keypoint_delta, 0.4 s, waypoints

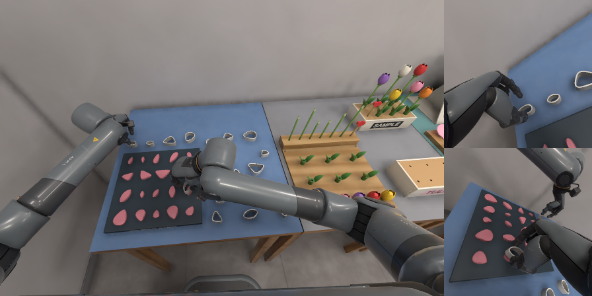R -109 560 288, -1 100 0, -92 -1 39, 8, tips 16 30 123, 25 64 125, 6 44 65, -13 42 58. L -356 563 493, 1 100 1, 21 1 -98, 18, tips 17 -23 124, 26 -70 125, 6 -44 75, -13 -40 67. Base. Head -2 52. Camera 617, 0 79 61, 100 0 0

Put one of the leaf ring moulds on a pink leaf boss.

R503505501490500503505500498t501506499i499493498m500500500r500499501 L500507499499500502500501494t500499499i500500500m500500499r500500500 E499500
